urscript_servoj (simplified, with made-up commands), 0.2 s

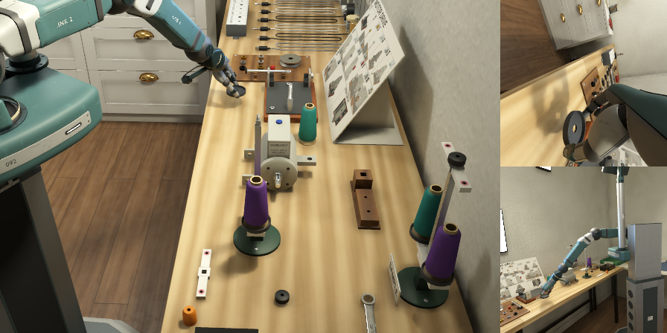R joints -93 80 57 -4 -46, 35 760 53, 42 33 -85, -62 79 0, 35, tips 15 12 124, 15 80 125, 6 44 64. Torso joints 762. Base. Camera 914 -401 848, -46 65 -60, 81 58 0
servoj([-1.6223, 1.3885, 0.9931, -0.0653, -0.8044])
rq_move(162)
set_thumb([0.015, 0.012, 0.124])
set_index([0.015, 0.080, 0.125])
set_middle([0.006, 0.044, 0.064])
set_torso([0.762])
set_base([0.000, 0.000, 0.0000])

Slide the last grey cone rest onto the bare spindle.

servoj([-1.6190, 1.3598, 1.0302, -0.0736, -0.8036])
rq_move(202)
set_thumb([0.016, 0.024, 0.123])
set_index([0.016, 0.068, 0.124])
set_middle([0.006, 0.045, 0.063])
set_base([0.000, 0.000, -0.0003])
